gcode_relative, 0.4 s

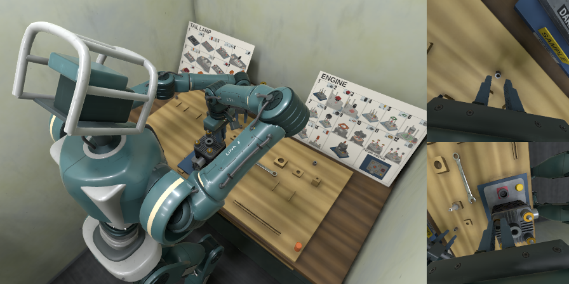R 376 -53 201, 0 0 -100, -100 1 0, 12. L 593 20 71, 0 0 -100, 51 -86 0, 26. Base. Camera -91 -494 947, 45 46 -77, 66 -75 -7

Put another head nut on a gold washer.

T1 G91 G1 X-1.1 Y0.8 Z0.0 A0.0 B0.1 C17.8 S26.9
